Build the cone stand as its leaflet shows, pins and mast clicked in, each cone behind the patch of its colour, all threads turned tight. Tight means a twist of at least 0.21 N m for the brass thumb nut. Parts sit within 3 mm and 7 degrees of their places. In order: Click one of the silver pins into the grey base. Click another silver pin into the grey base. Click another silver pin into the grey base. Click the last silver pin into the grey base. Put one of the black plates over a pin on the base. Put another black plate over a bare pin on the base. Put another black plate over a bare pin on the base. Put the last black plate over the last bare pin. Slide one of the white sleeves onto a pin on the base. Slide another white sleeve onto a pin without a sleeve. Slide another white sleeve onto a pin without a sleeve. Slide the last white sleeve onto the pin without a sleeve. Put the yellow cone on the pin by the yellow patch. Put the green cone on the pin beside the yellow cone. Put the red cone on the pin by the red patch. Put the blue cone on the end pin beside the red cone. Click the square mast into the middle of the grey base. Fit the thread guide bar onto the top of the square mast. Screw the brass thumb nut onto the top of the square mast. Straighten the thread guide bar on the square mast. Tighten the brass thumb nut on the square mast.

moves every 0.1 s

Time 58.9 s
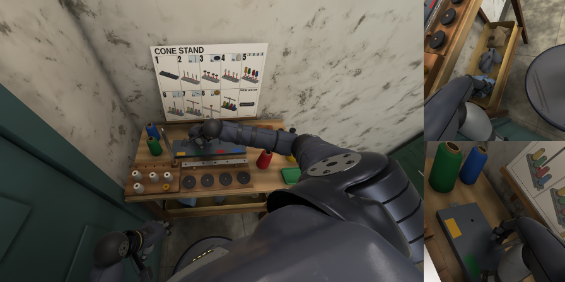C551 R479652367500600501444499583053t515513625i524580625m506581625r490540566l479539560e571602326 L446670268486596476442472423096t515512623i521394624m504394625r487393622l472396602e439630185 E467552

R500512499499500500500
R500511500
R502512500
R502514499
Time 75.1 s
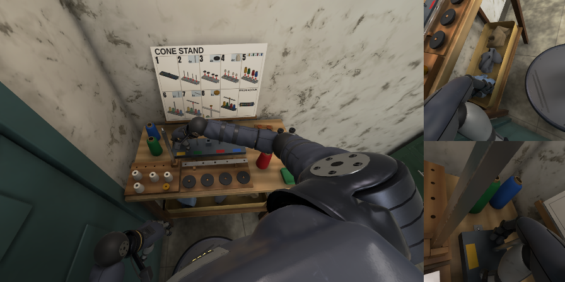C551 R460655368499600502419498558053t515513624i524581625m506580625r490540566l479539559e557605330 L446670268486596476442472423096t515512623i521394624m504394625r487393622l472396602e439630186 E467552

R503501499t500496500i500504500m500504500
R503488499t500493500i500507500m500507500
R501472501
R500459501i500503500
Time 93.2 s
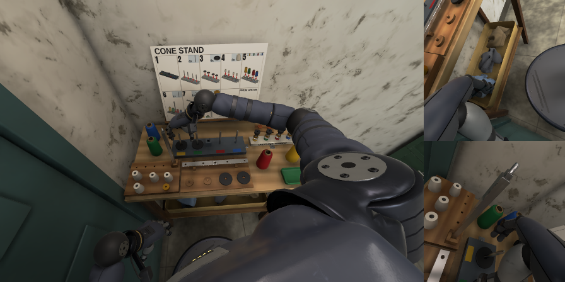C551 R464630360500600500402500519066t515506624i524587626m506587625r490540565l478540558e565587339 L446670268486596476442472423096t515512623i521394624m504394625r487393622l472396602e439630185 E467552

R522510475500519500500l501500501
R523513476499519500500
R524513477499519500500l500499501
R526514478500519500500
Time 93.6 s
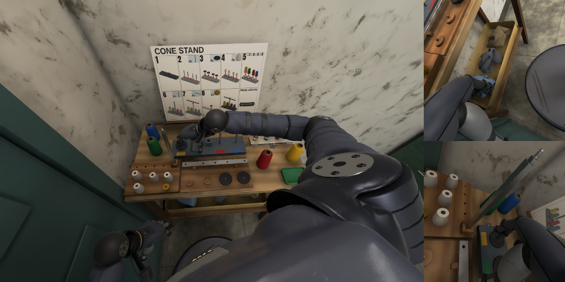C551 R476636348500600500413500549066t515506624i524587626m506587625r490540566l479539559e576590333 L446670268486596476442472423096t515512623i521394624m504394625r487393622l472396602e439630185 E467552

R527514478500519500500
R529514478500519500500
R531514479500519500500
R534514479500519499500
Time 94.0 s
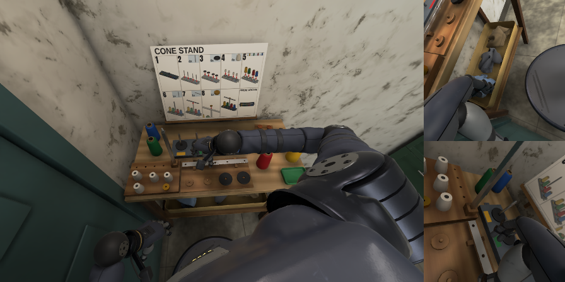C551 R488642339500600501430499571066t515506624i524587626m506587625r490540566l478539560e586591325 L446670268486596476442472423096t515512623i521394624m504394625r487393622l472396602e439630185 E467552

R537514478500519499500
R541514477500519500500
R543514478500518500500
R536513483500515500500
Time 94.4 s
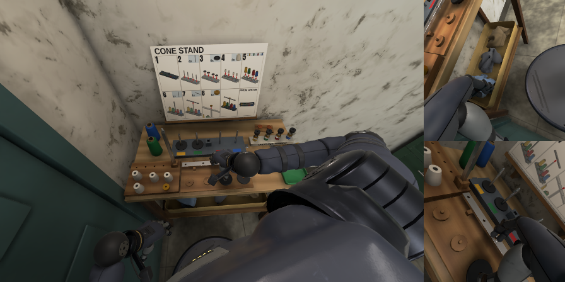C551 R506648330500600501452499588066t515506624i524587626m506587625r490540566l478539560e597588316 L446670268486596476442472423096t515512623i521394624m504394625r487393622l472396602e439630185 E467552

R524511489499512500500
R512507495
R504502499500502499500
hold
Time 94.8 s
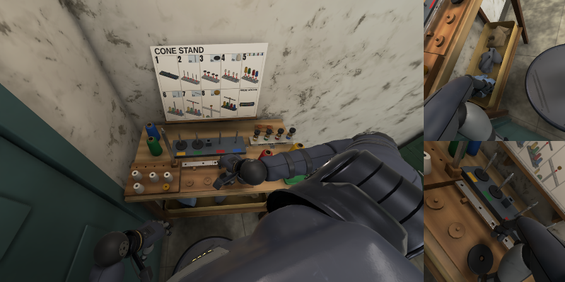C551 R511650328500600500459500591066t515506624i524587626m506587625r490540566l478539560e601586314 L446670268486596476442472423096t515512623i521394624m504394625r487393622l472396602e439630185 E467552

hold
R499504498t500503500i500497500m500497500e498501502
R499509497t500505500i499498500m500498500r500500499
R499513498t500503500i500498500m500498500r499500500
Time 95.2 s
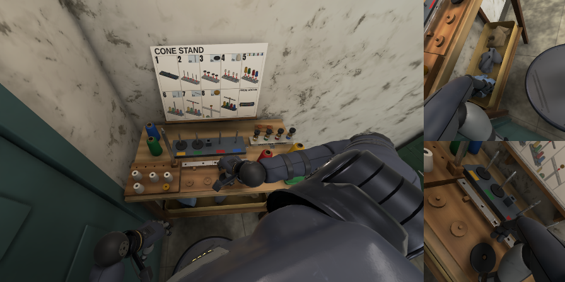C551 R510652327500600500459500591061t515509624i524585626m506585625r490540566l478539560e600587314 L446670268486596476442472423096t515512623i521394624m504394625r487393622l472396602e439630185 E467552

R500515499t500505500i500498500m500497500r500500499
R500514499t499500500i500499500m500499500r500500501
R500510499t500499500r501500500
R500505500t500498500i500501500
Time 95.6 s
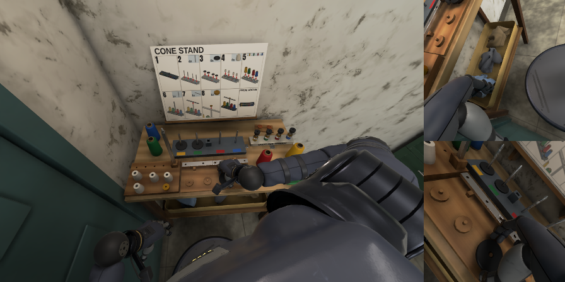C551 R510658327500600500459500591059t515510624i524584626m506584625r490540566l478539560e599589312 L446670268486596476442472423096t515512623i521394624m504394625r487393622l472396602e439630185 E467552

R500502500
Rr499500500
hold
Rt500505500i500496500m500496500
Ri500495500m500495500
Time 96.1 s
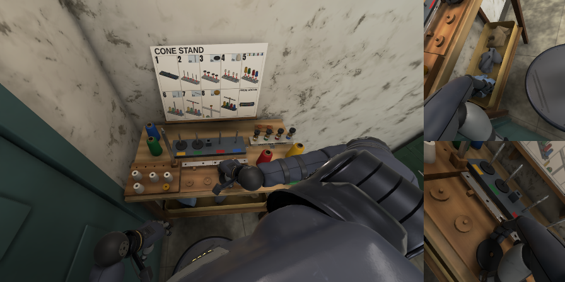C551 R510658327500600500459500591056t515512624i524582626m506582625r490540566l478539560e599590312 L446670268486596476442472423096t515512623i521394624m504394625r487393622l472396602e439630185 E467552

Rt500505500i500495500m500495500
Rt500504500i500495500m500495500
Rt500499500i500495500m500500499
Rt500502500i500499500m500499500
Rt500509499i500498499m500497499r500500498l501501498
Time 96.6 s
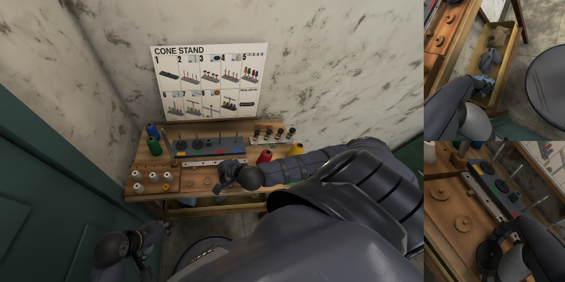C551 R510658327500600500459500591052t515512624i524578626m506579625r490540566l478539560e599590312 L446670268486596476442472423096t515512623i521394624m504394625r487393622l472396602e439630185 E467552

Rt501516498i499496499m500493499r500500497
R500498500t501515498i499494499l501501497
R500491500t501515498i499492499m500491498r500500497
R499482503500502500500r500500497l501500498
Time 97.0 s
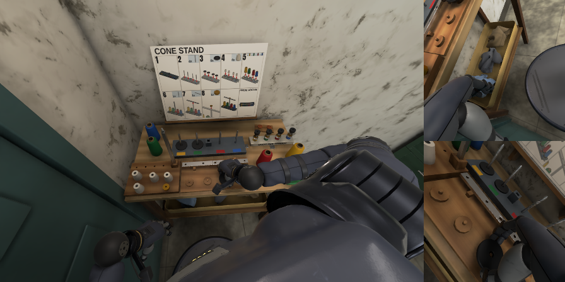C551 R510656327500600500459500591049t515515624i524578625m506579625r490540563l479540557e599589313 L446670268486596476442472423096t515512623i521394624m504394625r487393622l472396602e439630185 E467552

R494476513500507500500r500500497l500500498
R489473525500512500500r500500497l500500498
R487472535500515500500
R488472542500518500500r500501497l500501498
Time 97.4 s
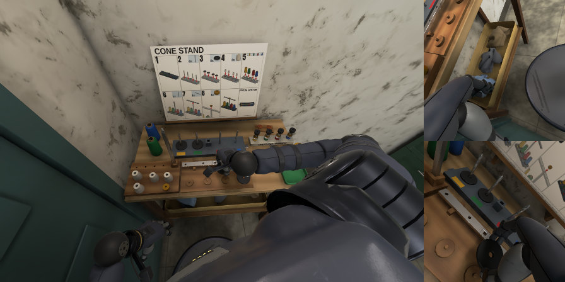C551 R507645336500600500474500596049t515514624i524578625m506579625r490540560l479540554e595591316 L446670268486596476442472423096t515512623i521394624m504394625r487393622l472396602e439630185 E467552

R491472543500519500500e475510517
R494473543500519500500e474507518
R496473544500519499500r500501498l500501498e474506518
R498475545500519500500e474504517
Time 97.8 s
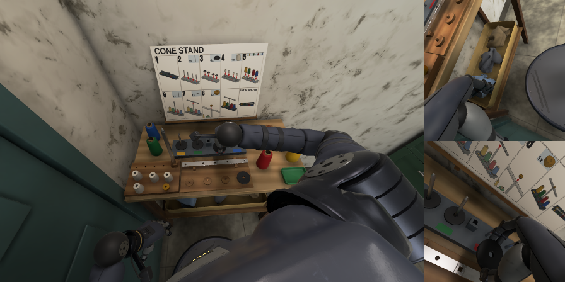C551 R504633355500600500502500600049t515514624i524578625m506579625r490541557l478541552e584595324 L446670268486596476442472423096t515512623i521394624m504394625r487393622l472396602e439630185 E467552

R501479546500518500500
R504487543500516500500r500502499
R504501530501511500500
R503512516501507499500
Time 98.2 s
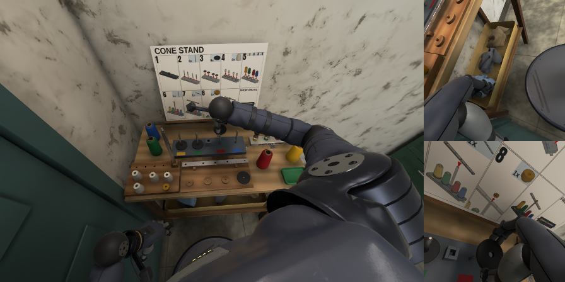C551 R505628371500600499523501597049t515514624i524578625m506579625r490543556l478542551e576596329 L446670268486596476442472423096t515512623i521394624m504394625r487393622l472396602e439630185 E467552

R502511506
hold
hold
hold
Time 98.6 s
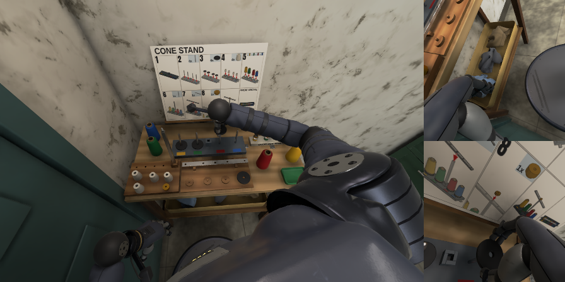C551 R505631374501600500527500596049t515514624i524578625m506578625r490543555l478542551e575596328 L446670268486596476442472423096t515512623i521394624m504394625r487393622l472396602e439630185 E467552

R500502500
R500504500
R501506500
R501507500
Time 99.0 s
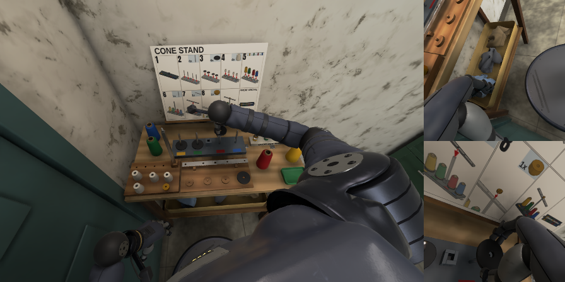C551 R506633374501600500527500596049t515514624i524578625m506578625r490543555l478542551e576597328 L446670268486596476442472423096t515512623i521394624m504394625r487393622l472396602e439630185 E467552

R501506500
R500504500
hold
R500501500
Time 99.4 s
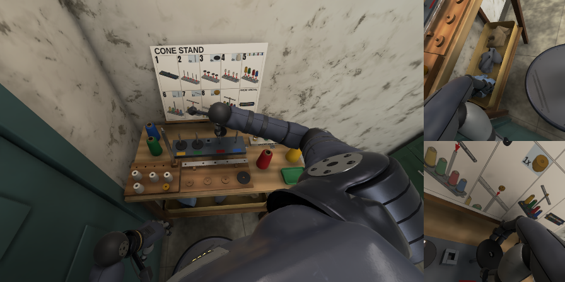C551 R506634374501600500527500596049t515514624i524578625m506578625r490543555l478542551e576597327 L446670268486596476442472423096t515512623i521394624m504394625r487393622l472396602e439630185 E467552

hold
hold
R500506499
R499514499
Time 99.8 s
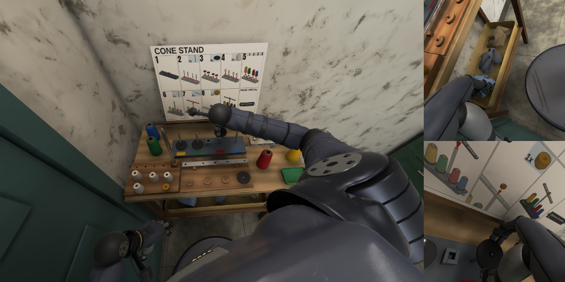C551 R506636374501600500527500596049t515514624i524578625m506578625r490543555l478542551e576598327 L446670268486596476442472423096t515512623i521394624m504394625r487393622l472396602e439630185 E467552

R499524500
R499530501
R500532500
R500531499e499506494
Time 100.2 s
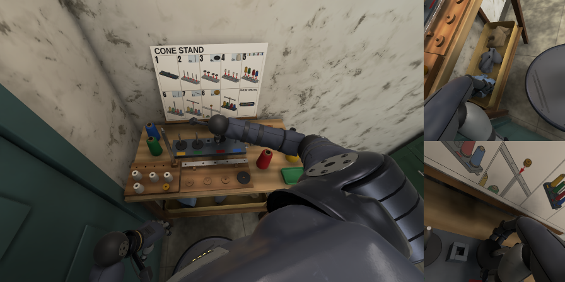C551 R505649374501600500527500596049t515514624i524578625m506578625r490543555l478542551e575601324 L446670268486596476442472423096t515512623i521394624m504394625r487393622l472396602e439630185 E467552

R500525499
R500516500
R500507500
R499502500
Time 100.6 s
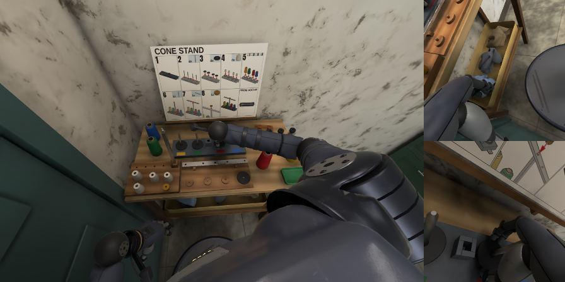C551 R505655374501600500527500596049t515514624i524578625m506578625r490543555l478542551e575603323 L446670268486596476442472423096t515512623i521394624m504394625r487393622l472396602e439630185 E467552

hold
hold
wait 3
R499499500
hold
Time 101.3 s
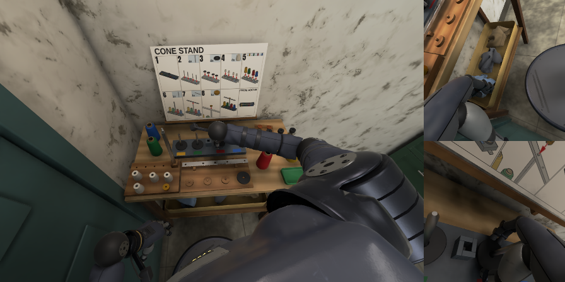C551 R505655374501600500527500596049t515514624i524578625m506578625r490543555l478542551e575603323 L446670268486596476442472423096t515512623i521394624m504394625r487393622l472396602e439630185 E467552

hold
hold
R500500500t500508499i500496500m500496499
Rt501500500i500500501m500499500
Rt500499500i500502500m500501500
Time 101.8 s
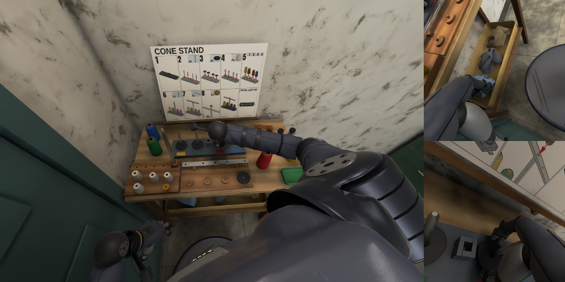C551 R505655374501600500527500596051t515513624i524579626m506579625r490543555l478542551e575603323 L446670268486596476442472423096t515512623i521394624m504394625r487393622l472396602e439630185 E467552

R500497500t500498500i500503500m500503500
R500487500t500497500i500504499m500504500
R500476499t500493500i500507500m500507500r500499502l500499501
R503463497500501500500t500494500r500496504l501497503
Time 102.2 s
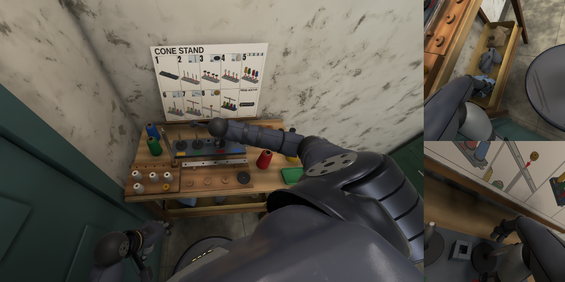C551 R505648373501600500527500596062t515508624i524585625m506585625r490542557l478541551e575602324 L446670268486596476442472423096t515512623i521394624m504394625r487393622l472396602e439630185 E467552

R506455495500503500500r500499505l500499504
R513455487500505500500t500499500r500499503l501499503e511485506
R520463478500506500500r500501505l500501504e517485502
R525476469500508500500l501499504e521489495
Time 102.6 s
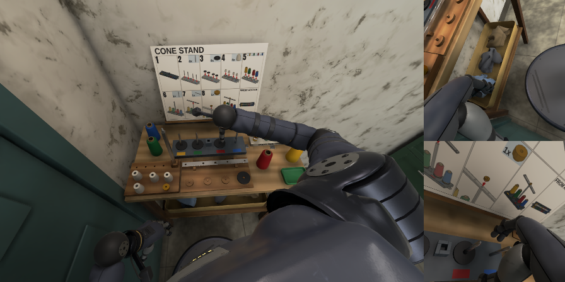C551 R512630367500600501534499594066t515506624i524587625m506587625r490541563l478540557e580596326 L446670268486596476442472423096t515512623i521394624m504394625r487393622l472396602e439629185 E467552

R527490461499509500500l501499504e523493488
R526503457499507500500r500500502l500500502e525494484
R524513456500505500500l500500501
R521520457500503500500r500499501
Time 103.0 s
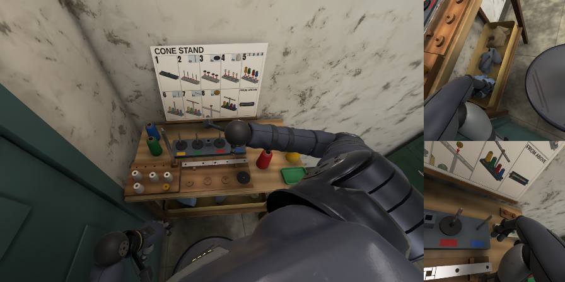C551 R521632351500600501543499590066t515506624i524587625m506587625r490541565l478539559e590593319 L446670268486596476442472423096t515512623i521394624m504394625r487393622l472396602e439630185 E467552

R519524458
R516528460r500499501
R513531463
R509529472
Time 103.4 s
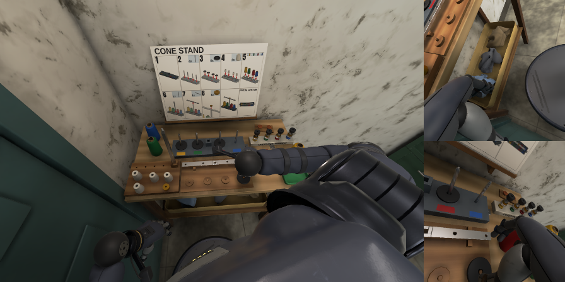C551 R528643334500600501544500590066t515506624i524587625m506587625r490540566l479539560e598593311 L446670268486596476442472423096t515512623i521394624m504394625r487393622l472396602e439630185 E467552

R505525482
R502515492
hold
hold
hold
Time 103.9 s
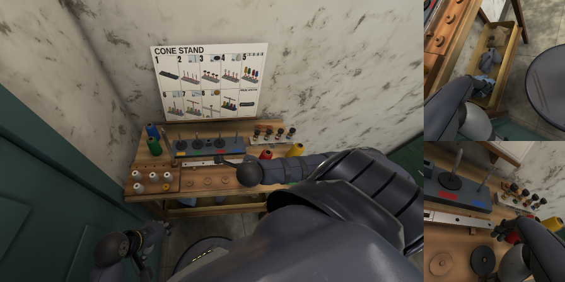C551 R529650329500600500543500590066t515506624i524587625m506587625r490540566l479539560e599595307 L446670268486596476442472423096t515512623i521394624m504394625r487393622l472396602e439630185 E467552

R501503498t500503500i500499500m500499500
R502508497t501508500i500497500m500497500r500500499l500500499e500500500
R502513497t500503500i500499500m500499500r499500500l501500500e500501499
R501514499t500507500i500496500m500496500r500500499l500500499e499502498
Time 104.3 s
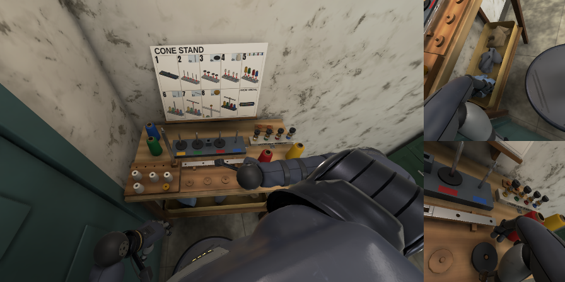C551 R530654328500600500543500590059t515511624i524585625m506585625r490540566l479539559e599595307 L446670268486596476442472423096t515512623i521394624m504394625r487393622l472396602e439630185 E467552

R500513499t500498500i500499500m500499500r500500501l500500501
R500510500
hold
R500502500
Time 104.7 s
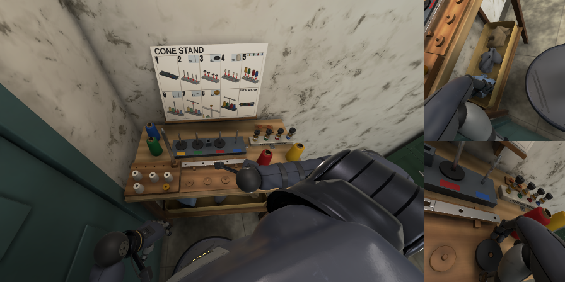C551 R530657328500600500543500590060t515510624i524584625m506584625r490540567l478539560e599596306 L446670268486596476442472423096t515512623i521394624m504394625r487393622l472396602e439630185 E467552

hold
hold
Rt500504500i500496500m500496500
Rt500505500i500495500m500495500
Rt500505500i500495500m500495500
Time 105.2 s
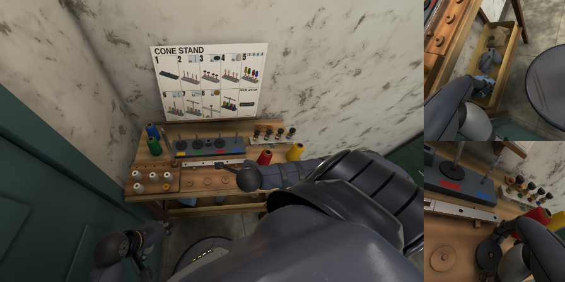C551 R530658328500600500543500590054t515512624i524581625m506581625r490540567l478539560e599596306 L446670268486596476442472423096t515512623i521394624m504394625r487393622l472396602e439630185 E467552

Rt500504500i500495500m500495500
Rt500499500i500495500m500500499
Rt500501500i500499500m500499500r500500499
Rt500508499i500499499m500497499r500500498l500500499
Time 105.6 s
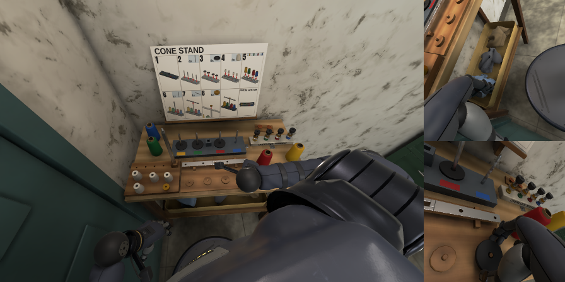C551 R530658328500600500543500590052t515512624i524578626m506580625r490540566l478539560e599596306 L446670268486596476442472423096t515512623i521394624m504394625r487393622l472396602e439630185 E467552

Rt501514499i499496499m500494499r500500497l501500497
R500498500t501516498i499494499m500493498r500500497
R500491500r500500497l501501497
R499483502i500492499m500491498r500500497
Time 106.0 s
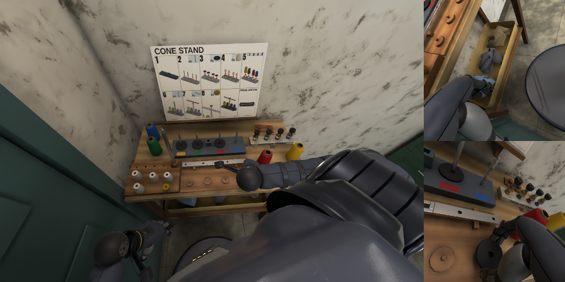C551 R530656328500600500543500590049t515514624i523578625m506579625r490540563l479539557e599595306 L446670268486596476442472423096t515512623i521394624m504394625r487393622l472396602e439630185 E467552

R493477509r500500497l501500498
R487473518500501500500r500500497l500500498
R483472528
R483471537t500515498m500492499r500501497l500500498
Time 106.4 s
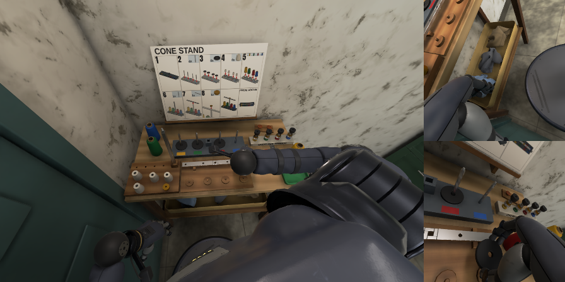C551 R525644338500600500544500590049t515514624i524577625m506579625r490540559l479540554e595596311 L446670268486596476442472423096t515512623i521394624m504394625r487393622l472396602e439630185 E467552

R486472542e483498521
R490474544l500501498e486494521
R495476546500500499500e490491519
R500478547t501515498r499501499
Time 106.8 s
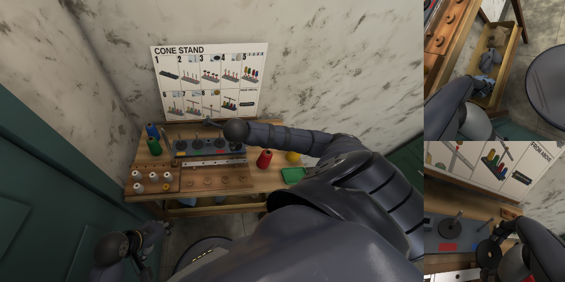C551 R521633357501600500544500590049t515514624i524577625m507579625r490541557l478541552e589594319 L446670268486596476442472423096t515512623i521394624m504394625r487393622l472396602e439630185 E467552

R505483548
R510489545r500501499l500501499
R511498535
R509505522
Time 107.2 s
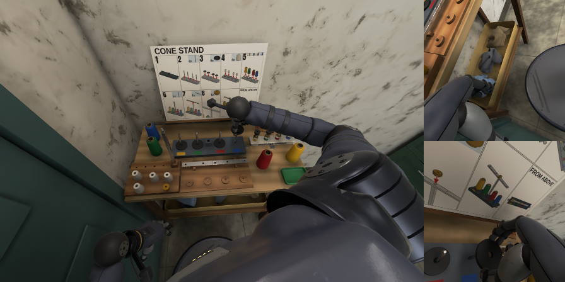C551 R525630374501600499544500590049t515514624i524577625m507579625r490542556l478542551e589590323 L446670268486596476442472423096t515512623i521394624m504394625r487393622l472396602e439630185 E467552

R505506510r499501499
R502502503
hold
hold
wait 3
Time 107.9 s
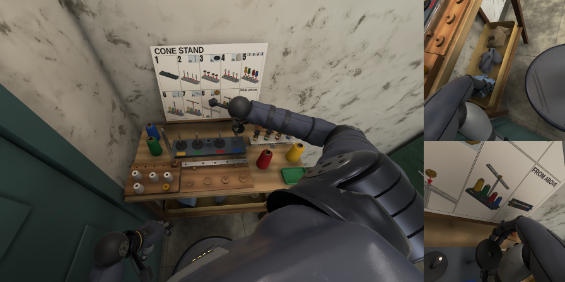C551 R526631375501600500544500590049t515514624i524577625m507579625r490542556l478542551e590589323 L446670268486596476442472423096t515512623i521394624m504394625r487393622l472396602e439630185 E467552

R500501499
hold
Rt502515498i498493499r500501500
hold
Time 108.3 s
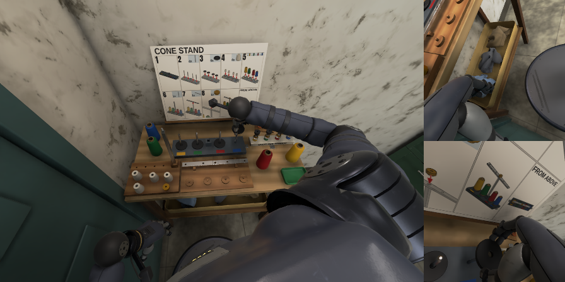C551 R526631375501600500544500590049t515514624i524577625m507579625r490543556l478542551e590589323 L446670268486596476442472423096t515512623i521394624m504394625r487393622l472396602e439630185 E467552

hold
R499501500
R499503500
R499506500
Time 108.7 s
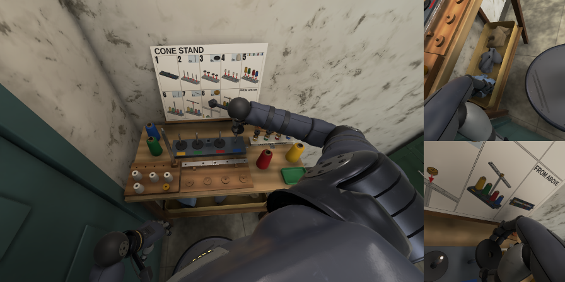C551 R526632375501600500544500590049t516514624i523577625m506579625r490543556l478542551e589590323 L446670268486596476442472423096t515512623i521394624m504394625r487393622l472396602e439630185 E467552

R500508499
R500507499
R500505500
hold
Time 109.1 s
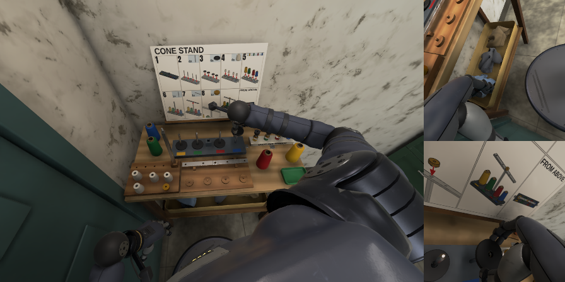C551 R525634375501600500544500590049t516514624i523577625m506579625r490543556l478542551e589591322 L446670268486596476442472423096t515512623i521394624m504394625r487393622l472396602e439630185 E467552

hold
hold
R500506500
R500514500t499515498i500493500
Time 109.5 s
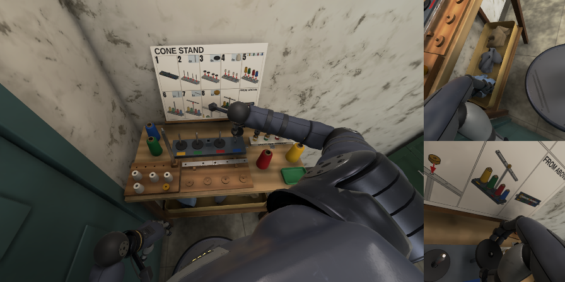C551 R526636375501600500544500590049t516514624i523577625m506579625r490543556l478542551e589591322 L446670268486596476442472423096t515512623i521394624m504394625r487393622l472396602e439630185 E467552

R500524499
R500530499
R500533500e497508495
R500532500
